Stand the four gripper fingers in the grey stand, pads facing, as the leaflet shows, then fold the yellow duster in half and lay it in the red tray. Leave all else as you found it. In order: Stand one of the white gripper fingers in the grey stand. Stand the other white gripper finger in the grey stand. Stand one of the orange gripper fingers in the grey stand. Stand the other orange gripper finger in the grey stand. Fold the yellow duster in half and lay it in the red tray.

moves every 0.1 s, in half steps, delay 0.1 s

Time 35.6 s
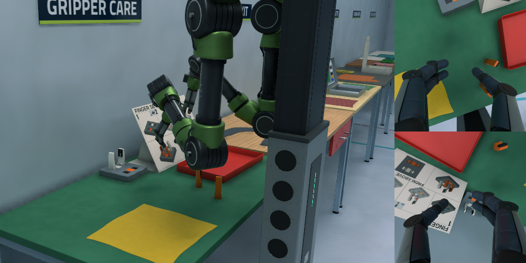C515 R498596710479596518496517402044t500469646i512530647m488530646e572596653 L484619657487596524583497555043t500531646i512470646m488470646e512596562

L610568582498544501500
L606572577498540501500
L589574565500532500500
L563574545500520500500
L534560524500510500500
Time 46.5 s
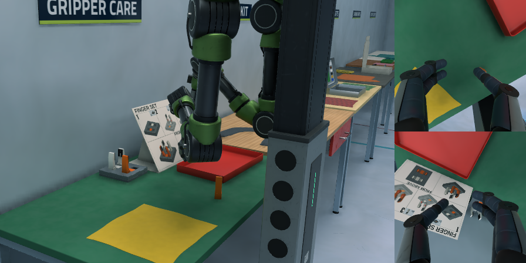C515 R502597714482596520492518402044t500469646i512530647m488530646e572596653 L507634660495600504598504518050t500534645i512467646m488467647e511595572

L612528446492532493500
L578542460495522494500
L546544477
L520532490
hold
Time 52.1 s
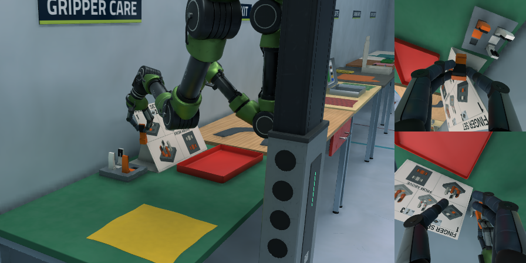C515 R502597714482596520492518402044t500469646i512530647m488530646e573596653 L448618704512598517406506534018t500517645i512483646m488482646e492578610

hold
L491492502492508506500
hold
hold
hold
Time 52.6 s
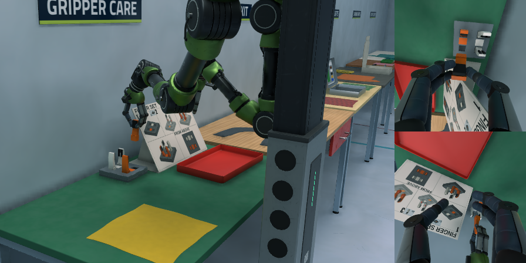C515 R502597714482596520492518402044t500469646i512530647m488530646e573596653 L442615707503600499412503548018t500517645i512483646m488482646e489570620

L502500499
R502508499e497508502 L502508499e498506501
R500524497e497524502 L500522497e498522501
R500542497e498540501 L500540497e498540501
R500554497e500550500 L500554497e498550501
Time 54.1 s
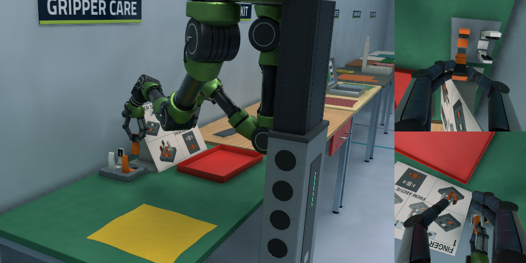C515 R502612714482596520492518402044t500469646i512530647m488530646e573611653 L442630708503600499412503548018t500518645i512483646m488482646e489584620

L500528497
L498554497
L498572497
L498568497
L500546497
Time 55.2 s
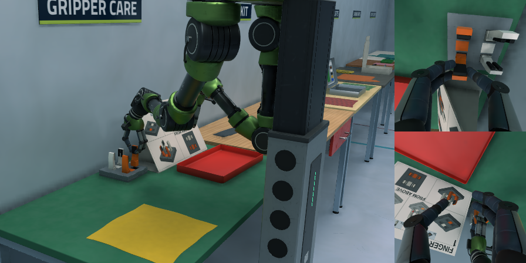C515 R502612714482596520492518402044t500469646i512530647m488530646e573611653 L442643708503600499412503548018t500518645i512483646m488482646e489585620

L500508497
L502510499
L502510499
L502510499
L500510497
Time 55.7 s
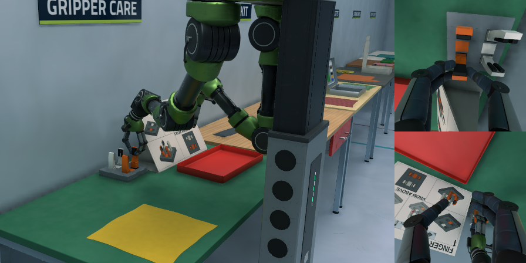C515 R502612714482596520492518402044t500469646i512530647m488530646e573611653 L442645708503600499412503548018t500518645i512483646m488482646e489585620

L500510497
L500510497
L500510497
L500510497
L500510497
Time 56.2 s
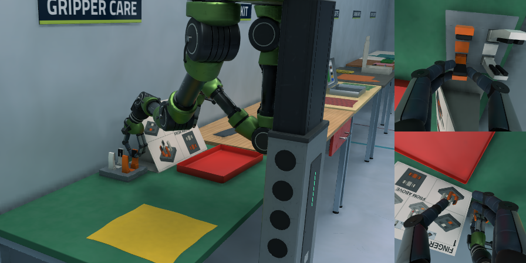C515 R502612714482596520492518402044t500469646i512530647m488530646e573611653 L442648708503600499412503548018t500518645i512483646m488482646e489584620

L500510497
L500508497
hold
hold
hold
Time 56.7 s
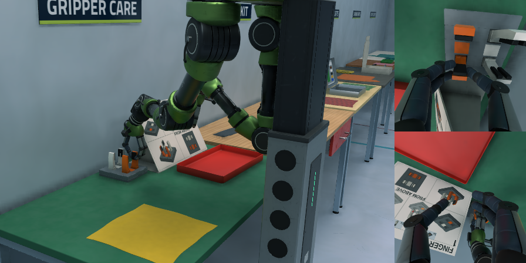C515 R502612714482596520492518402044t500469646i512530647m488530646e573611653 L442650708503600499412503548018t500518645i512483646m488482646e489584620

R518514501499510506500t500494500i500506500m500506500 Lt500493498i500506498m500506498
R541530504500522510500 Lt500499500i500501500m500501500
R568550506499542518500 Lt500501500i500499500m500499500
R586564509500558526500 L502494496t500503500i500497500m500498500
R594570510499568531500 L502476496t500504500i500496500m500497500
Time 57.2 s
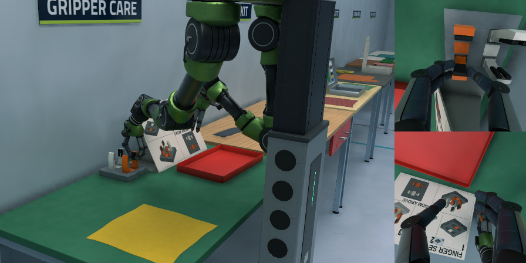C515 R509618715479595522476516404054t500464646i512535647m488535646e579610649 L442650708503600499412503548021t500519645i512482646m488481646e489584620

R593570509501566530500 L500454497t500507500i500493500m500494500
R579558507500554523500 L500434497t500514500i500486500m500486500
R559546505499538516500 L500424497t500514500i500486500m500486500
R535526503500522510500 L500424497i500489500m500489500
R517512499 L500430497
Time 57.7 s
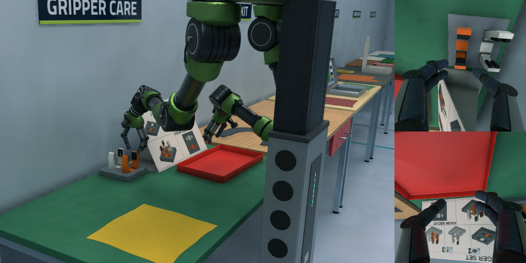C515 R525630718472591531438508422055t500463646i512536646m488536646e593605634 L442639708503600500412502548049t500534645i512468647m488468647e489585619

L500452497t500502500
hold
hold
hold
hold
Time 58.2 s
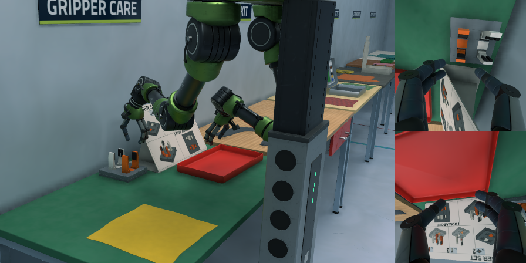C515 R526631718472591532436507423055t500463646i512536646m488536646e594604632 L442632708503600499412503548055t500536645i512465646m488465646e489584620

L500496497
R500490497e497494502 L500490497e498490501
R500476497e497480502 L500476497e498476501
R500460497e497464502 L500458497e498460501
R500444497e495454504 L500442497e498450501
R500438497e495450504 L502436496e498446501
R500436497e495450504 L502438496e498446501
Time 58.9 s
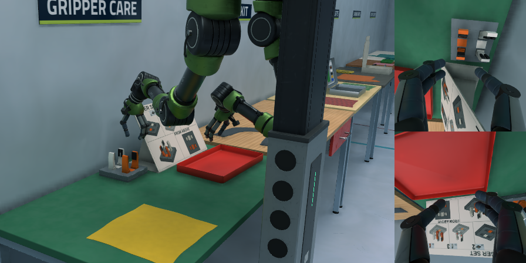C515 R526626718472591532436507424055t500463646i512536646m488536646e594599633 L442626708503600499412503548055t500536645i512465646m488465646e489579620

R502442499e497450502 L503444498e498446501
R502446499e497450502 L502448499e498446501
R500448497e498450501 L502448499e498446501
R500448497e500450503 L500448497e498448501
R500450497e500450503 L500448497e500448500
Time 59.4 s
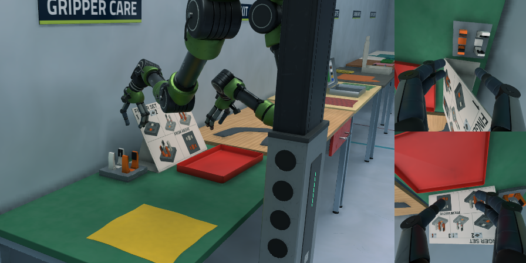C515 R526614718472591532436507423055t500463646i512536646m488536646e594588633 L442614708503600499412503548055t500536645i512465646m488465646e489568620

R502450496e498450501 L500450497e500448500
R502458496e502448499 L500458497e500450500
R502472496e502460499 L500472497e500460500
hold
hold
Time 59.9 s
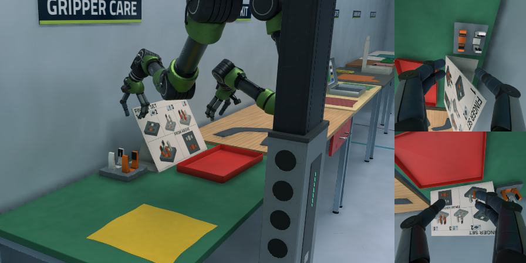C515 R526604718472591532436507423055t500463646i512536646m488536646e594578632 L442604708503600499412503548055t500536645i512465646m488465646e489558620

hold
R486506475497498510500 L485488471500496500500
R471514449495498519500 L470476442500492500500
R452526418489500534500 L450466407500488500500
R440532397481504548500 L439458386500484500500
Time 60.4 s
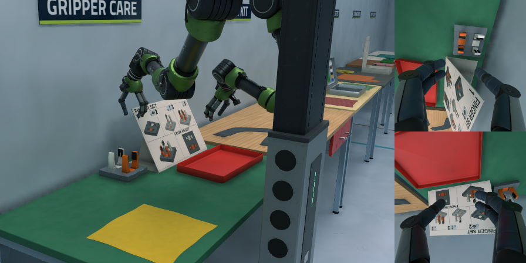C515 R524605715468590530436503423055t500463646i512536646m488536646e597576632 L440603704503600499411503546055t500536645i512465646m488465646e488559618

R433538385474510558500 L430454374500480500500
R429542380467516561500 L426452370500478500500
R427544380458524563500 L425452368500476500500
R425544381451530564500 L425452368498476501500
R425544378441538561500 L425452368497474500500
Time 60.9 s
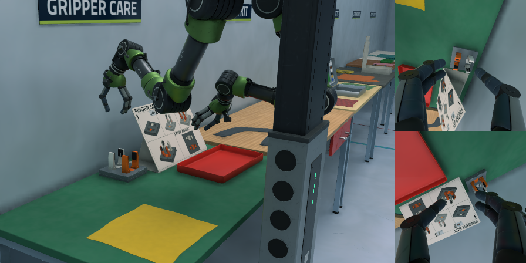C515 R509613692437575519436464432055t500463646i512536646m488536646e614569638 L425594679503600501406502533055t500536645i512465646m488465646e485567604

R425544378435544556500 L425452368497474500500
R424542377428550551500 L427452367497472500500
R424542377422554543500 L426452365498472501500
R424542377417560534500 L427452367498470501500
R427540380414566524500 L425452368498470501500
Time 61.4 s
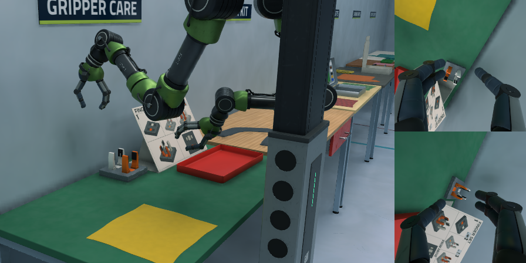C515 R493622667416552515446418481055t500463646i512536646m488536646e616570658 L410584651502600500401502514055t500536645i512465646m488465646e479569595

R426538383413570515500 L425452368498468501500
R429534386414572506500 L425452368500468500500
R430532390416572500500 L427450367500468500500
R432530393417574491500 L427452367497468500500
R432530396418576486500 L427450367497468500500
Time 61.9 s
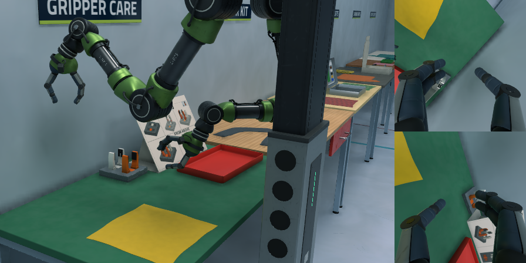C515 R477630643421555526466424556055t500463646i512536646m488536646e597578666 L393574624502600501400502491055t500536645i512465646m488465646e469568587

R430528397420576479500 L428452369498468501500
R429528398422576472500 L434452366498468501500
R427528397425574465500 L443456362498468501500
R426530395428574460500 L461460355498466501500
R425532394433574453500 L480468351498466501500
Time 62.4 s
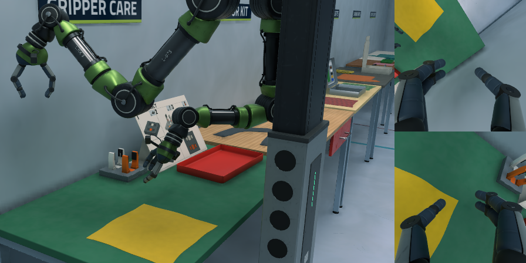C515 R463638621448582525503472596055t500463646i512536646m488536646e572584658 L378564595502600501405502468055t500536645i512465646m488465646e457563578

R423538395440572445500 L510480350498468501500
R427544400449564441500 L541496357498468501500
R445548423466546450500 L574520377498470501500
R466548450482528464500 L600542404498470501500
R487534477492514481500 L619562441499470498500
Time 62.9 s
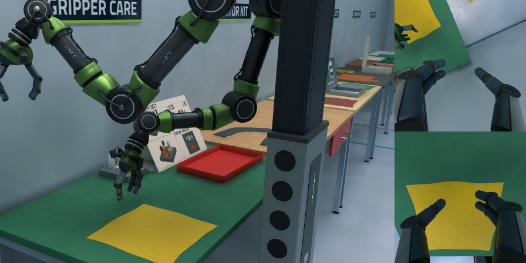C515 R448647599492600503546501589055t500463646i512536646m488536646e541579645 L381562564501600501416501446055t500537645i512465646m488465646e458565566

L630576472499470498500
R503504500 L633584495499472498500
L632590506497472500500
L630592510499474498500
L627594510500474500500
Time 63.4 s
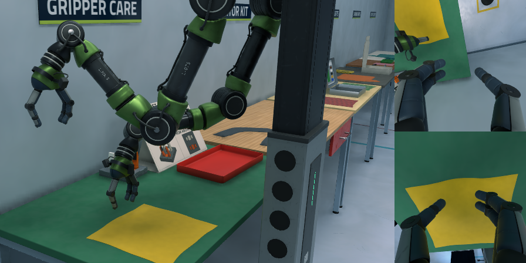C515 R447652596501600500552499586055t500463646i512536646m488536646e534577643 L407577557500600501429501430055t500537645i512465646m488465646e483579562

L627592510500476500500
L630592510500478500500
L631592512499480498500
L631592512499480498500
L628592512500484500500
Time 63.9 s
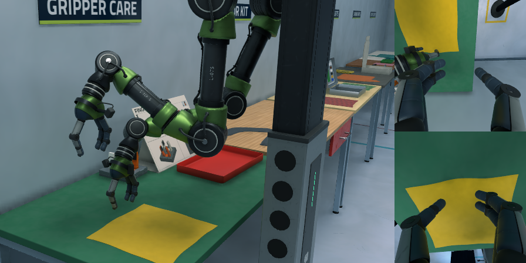C515 R447652596501600500552499586055t500463646i512536646m488536646e534577642 L433598559500600501442500418055t500537645i512465646m488465646e518584558

L627592510
L627592510
L630592510502498499500
L630592510
L628592512
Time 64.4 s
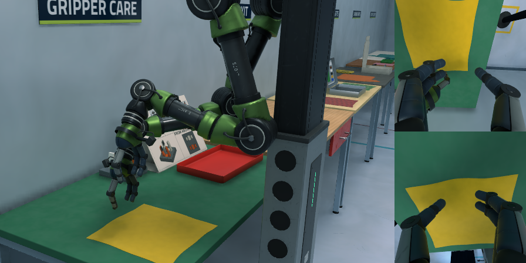C515 R447652596501600500552499586055t500463646i512536646m488536646e534577642 L460618562500600500448500414055t500537645i512465646m488465646e548576545

L625590511
L623588511
L612586507
L599582507
L582578504
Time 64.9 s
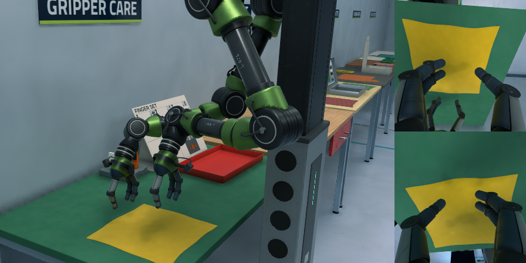C515 R447652596501600500552499586055t500463646i512536646m488536646e534577642 L486637565500600501449500414055t500537645i512465646m488464646e552565516

L559572505
L538560503
L522538506
hold
hold
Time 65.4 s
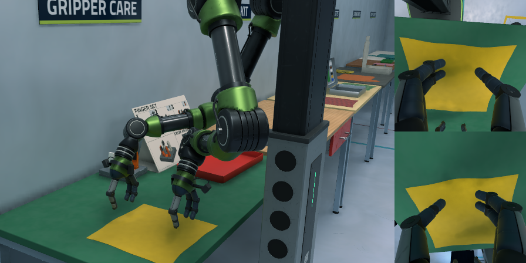C515 R446652596501600500552499586055t500463646i512536646m488536646e534577642 L498651565500600501449500414055t500537645i512465646m488464646e531564503

hold
hold
hold
hold
hold
R502498503 L502500503
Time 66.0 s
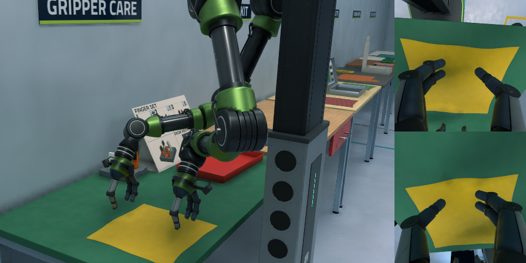C515 R447652596501600500552499586055t500463646i512536646m488536646e534577642 L498652565500600501449501414055t500537645i512465646m488464646e530564504

hold
hold
L504498502
hold
hold
R502514503 L504514502
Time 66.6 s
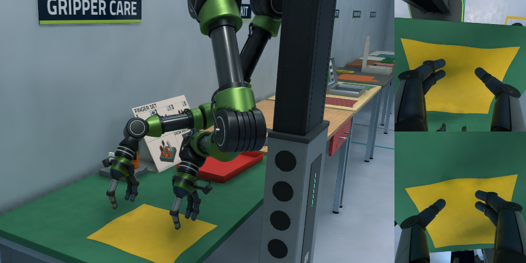C515 R447652596501600500552499586055t500463646i512536646m488536646e534577643 L498652566500600501449501414055t500537645i512465646m488464646e529564504

R505530504 L504530502498500501500
R506548505 L505548504
R505558504 L505556504
R504558505 L505558504
R504552502498498501500 L504554502
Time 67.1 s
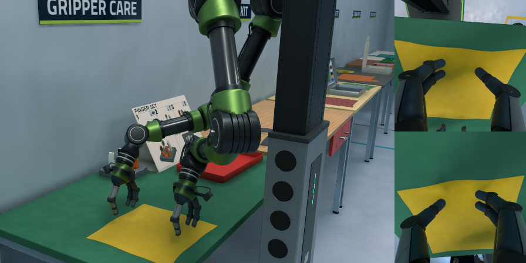C515 R447659597501600500552499586055t500463646i512536646m488536646e532576642 L499659566500600500449500414055t500537645i512465646m488464646e527566506

R504542502 L504542502
R503530500 L504530502
R503516500501500502500 L503516500
hold
Rt500499500
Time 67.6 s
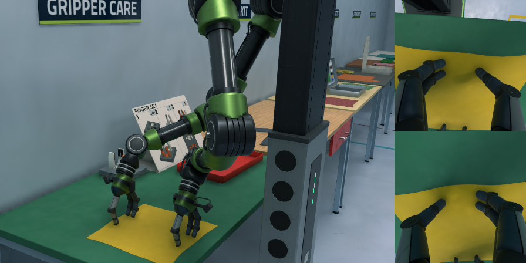C515 R447667597500600500551500586055t500464646i512536646m488536646e529574641 L499667566500600500449500414055t500537645i512465646m488465646e525568509

Li500498501
Rt500498500 Lm500498501
hold
Rt500505500i500495500m500495500 Lt500495501i500504501m500504501
Lt500495500m500505500
Li500505500
Rt500500501m500495500 Lt500500499i500505500m500505500
Lm500505500
Ri500500501m500495500 Li500505500m500505500
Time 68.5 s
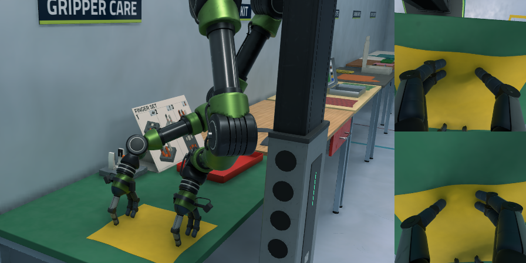C515 R447667597500600500551500586053t500464646i512536646m488534646e529574641 L499667566500600501449501414054t500537645i512466646m488466647e526568509

Ri500501500m500495500 Li500505500m500505500
Rt500500499m500495500 Lt500500501m500505500
Rm500495500 Li500505500m500505500
Rm500495500 Lt500497500i500502500m500503499
Lt500490499i500508499m500508499
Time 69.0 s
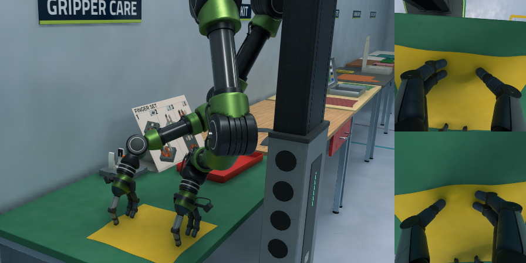C515 R447667597500600500551500586052t500464645i512535646m488530646e529574641 L499667567500600501449501414053t500538645i512468647m488468647e526568509

Ri500500501m500500501 Lt500482496i500513497m500514497
Rt500507499i500495500m500495499 Lt500480496i500516497m500514497
Rt500514498i500490499m500489498 Lt500483496i500519497m500513497
Rt500520495i500485497m500485496 Lt500489498i500519497m500510498
Rt500517496i500484497m500485497 Lt500492498i500518497m500508498
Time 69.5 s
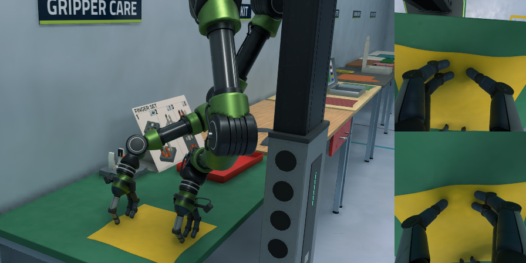C515 R447667597500600501551499586041t500471644i512533646m488526646e529574641 L500667567500600501449501414021t500517641i512475645m488484644e526568509

Rt500513497i500482498m500488498 Lt500504504i500493502m500498503
Rt500508499i500484498m500491499 Lt500504505m500498504
Rt500507499i500486498m500492499
Rt500506499i500488498m500493499 Lt500501502m500501502
Rt500506499i500489498m500493499 Lt500499501m500502501
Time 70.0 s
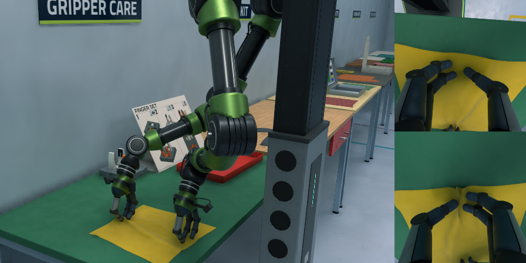C515 R447667597500600501551499586007t500489640i512517644m488510643e529574641 L499667566500600501449501414016t500515644i512477645m488487646e526568509

Rt500505499i500490498m500494499 Lt500498501m500503501
R500498500500500500500t500505499i500492499m500494499 L500500500m500504501
Rt500506499i500493499m500494499 Lt500497501m500499500
R501500502m500493498 Lt500496501
Rt500507498i500493498 Lt500496500
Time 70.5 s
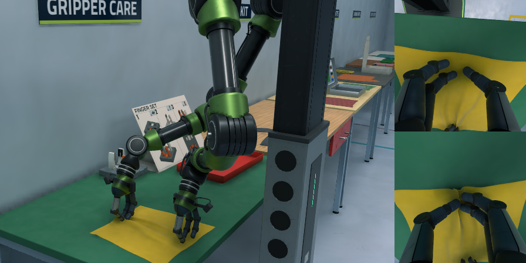C515 R447667597500600501551499586000t500492641i512510644m488506644e529574641 L499667566500600501449500414016t500513645i512472646m488487647e525568508

Rt500508497i500492497m500492497 Lt500495500
Lt500495498i500504499m500504499
Rm500491497 L502504503t500489494i500510498m500509497
Ri500493498 L502508503t500483491i500515497m500514495
Rt500508497 Lm500512495
Ri500493498 Li500512497
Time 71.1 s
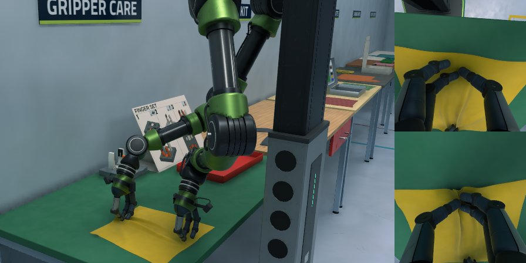C515 R447667597500600501551499586000t500493641i512508644m488505644e529574641 L499667567500600501449500414001t500502641i512475645m488493644e525568509

Rm500491496 Lt500509506i500497502m500496503
Rt500509496i500493497 Lt500506506i500494502m500499503
Lt500504505
Lt500499502m500502501
Lt500499501m500503500
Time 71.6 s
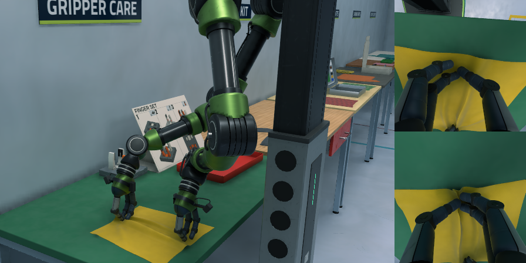C515 R447667597500600501551499586000t500493641i512508644m488505644e529574641 L499667566500600501449501414000t500502644i512479645m488493646e526568509

Lm500504500
Rt500507498i500494498m500492497 Lm500505500
R501502502t500505499i500495499m500493498
R501496502t500504499i500496499m500494498 L502500499t500497499i500502500m500503499
R502486503 L502490499t500491495i500507498m500508496
R502470503 L502474499t500487493i500511498m500511495
R503454500t500504499 L501454502t500489494i500508498m500510495
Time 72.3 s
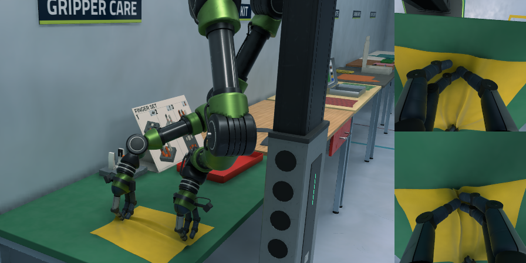C515 R447666597500600501551499586000t500493642i512506644m488504645e529575641 L499666566500600500449500414000t500500644i512479645m488495647e525568508

R503444500m500495498 L501444502t500492496m500509496
R503446500 L504446502i500501500
R504456502 L503458500t500497497
Ri500498500 L503474500
R501488502
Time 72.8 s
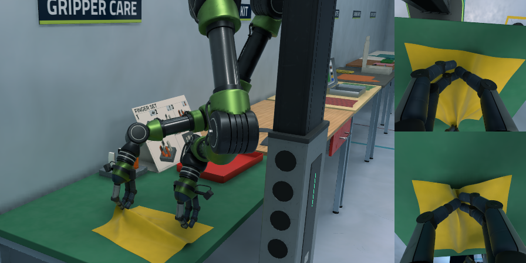C515 R447656597500600501551499586000t500493643i512506644m488505645e534577643 L499656566500600500449500414000t500499643i512485644m488494647e526566505

Rm500495498 Lt500501500i500496501m500505498
Lt500502501i500494501m500503499
Lt500502501m500502499
Lt500501500i500497501
L501500502t500502501i500498501m500500499
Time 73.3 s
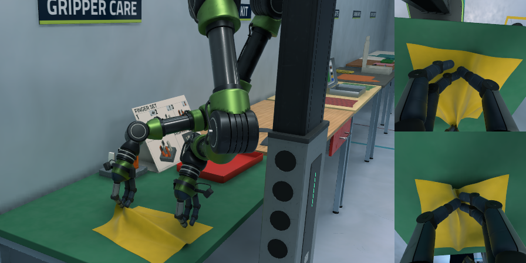C515 R447655597500600501551499586000t500493643i512506645m488505645e534577643 L499655566500600500449500414000t500502644i512480645m488495646e526565504

L500502500t500513502i500494501m500489501
L498504501t500528502i500488501m500481501
L497506500t500531501i500486501m500476501
L496508501t500524499i500489500m500478500
L494510499t500512499m500484499
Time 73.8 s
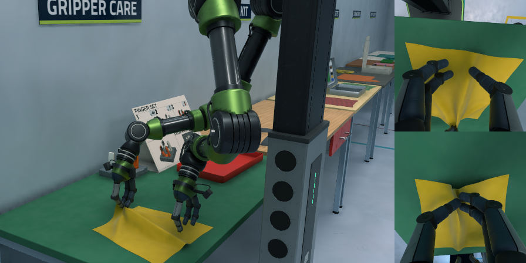C515 R447655597500600501551499586000t500493643i512506645m488505645e534577643 L498656566500600500449500414040t500529646i512468647m488477647e527565505

L494512499
L494512499
L493512501m500498500
L492512499
L492512499
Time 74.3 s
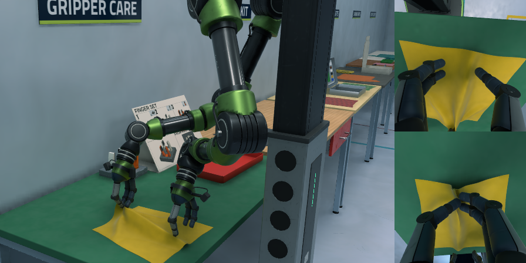C515 R447655597500600501551499586000t500493643i512506645m488505645e534577643 L497659566500600500449500414055t500537645i512464646m488464646e531566507

L494512499
L496510501
L496510501
L496508501
L496506501
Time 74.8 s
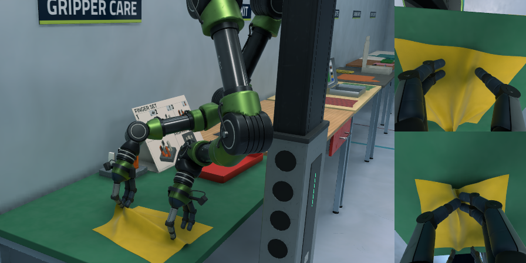C515 R447655597500600501551499586000t500493643i512506645m488505645e534577643 L495661566500600500449500414055t500537645i512464646m488464647e534567510

hold
hold
hold
L503514500
L502528499
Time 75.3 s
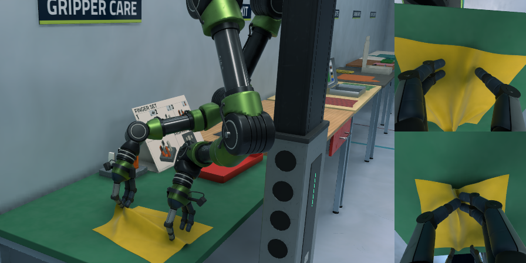C515 R447655597500600501551499586000t500493643i512506645m488505645e534577643 L494662566500600500449500414055t500537645i512464646m488464647e536567511

L503534500
L503530500
L503518500
hold
hold
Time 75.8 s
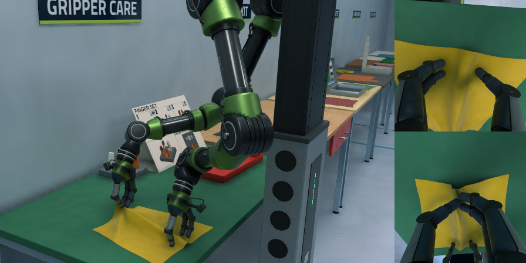C515 R447655597500600501551499586000t500493643i512506645m488505645e534577643 L495667566500600501449501414055t500537645i512465646m488465646e535569512

Li500499501
hold
Lm500499501
Lt500495501i500504501m500504501
Lt500495500
Li500505500m500505500
Lt500495500i500505500m500505500
Lt500495500i500505500m500505500
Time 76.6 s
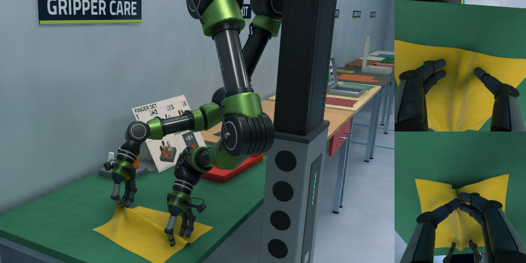C515 R448655597500600501551499586000t500493643i512506645m488505645e534577643 L495667566500600501449501414051t500534646i512466646m488466647e535569512

Lm500505500
Lt500495500
Lt500495500
Lt500494500i500501500m500501500
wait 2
Lt500494499i500501500m500501500
Li500501500m500501500
Lt500494499
Lt500495500i500500501
Lt500495500
